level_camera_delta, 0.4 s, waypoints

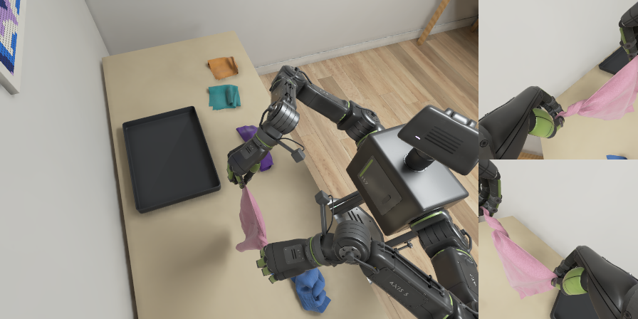R 13 736 374, -8 99 -14, -87 -13 -48, 0, tips 14 39 125, 20 51 126, 4 49 125, -13 47 122, -27 49 110. L 82 730 164, -16 99 6, 98 15 16, 0, tips 15 -43 122, 21 -56 125, 4 -55 124, -12 -51 121, -28 -53 110. Base. Camera 1835, 0 85 52, 100 0 0

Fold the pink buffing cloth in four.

R500500500500500500501t503520492i499487495m501496498r500500500l500501500 L500500501t503490496i499509497m500502499r500500500 B500500500
